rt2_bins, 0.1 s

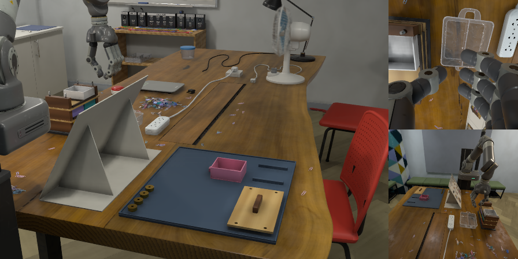R 703 58 220, -1 -5 -100, 0 -100 5, 18, tips 0 -22 176, 30 19 178, 0 20 178, -30 20 178. Base. Camera -765 -788 609, 89 30 -35, 32 -95 0

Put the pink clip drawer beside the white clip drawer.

0 126 110 131 128 128 128 225 128 128 128 128 128 128 128 128 128 128 128 128 128 128 128
